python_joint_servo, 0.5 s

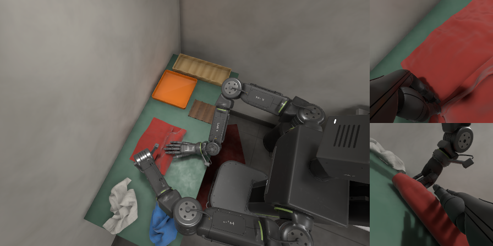R joints 81 19 -126 108 -10 -70 118, 504 11 814, 50 18 -85, 80 29 53, 25, tips 46 88 62, 22 121 81, 4 129 86, -15 122 82, -34 103 72. L joints 87 16 -114 51 98 -61 36, 612 112 820, -46 0 -89, -89 0 46, 0, tips 14 -35 104, 19 -44 106, 3 -38 103, -11 -38 103, -23 -40 92. Torso joints 677. Base. Camera 383 213 1783, 15 -36 -92, -93 -36 -1
right.servo_j([1.421, 0.330, -2.206, 1.885, -0.174, -1.214, 2.065])
right.gripper.move(0.025)
right.move_thumb(0.046, 0.088, 0.062)
right.move_index(0.022, 0.121, 0.081)
right.move_middle(0.004, 0.129, 0.086)
right.move_ring(-0.015, 0.122, 0.082)
right.move_little(-0.034, 0.103, 0.072)
left.servo_j([1.511, 0.273, -1.982, 0.896, 1.709, -1.063, 0.632])
left.gripper.move(0.000)
left.move_thumb(0.014, -0.035, 0.104)
left.move_index(0.019, -0.044, 0.106)
left.move_middle(0.003, -0.038, 0.103)
left.move_ring(-0.011, -0.038, 0.103)
left.move_little(-0.023, -0.040, 0.092)
torso.move(0.677)
base.move(0.000, 0.000, 0.000)

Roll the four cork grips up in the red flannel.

right.servo_j([1.367, 0.357, -2.153, 1.875, -0.199, -1.201, 2.012])
right.move_index(0.022, 0.121, 0.082)
right.move_middle(0.003, 0.129, 0.085)
right.move_little(-0.034, 0.103, 0.071)
left.servo_j([1.512, 0.273, -1.982, 0.898, 1.709, -1.063, 0.633])
left.move_thumb(0.019, -0.071, 0.081)
left.move_index(0.015, -0.020, 0.093)
left.move_middle(0.004, -0.032, 0.100)
left.move_little(-0.024, -0.039, 0.092)
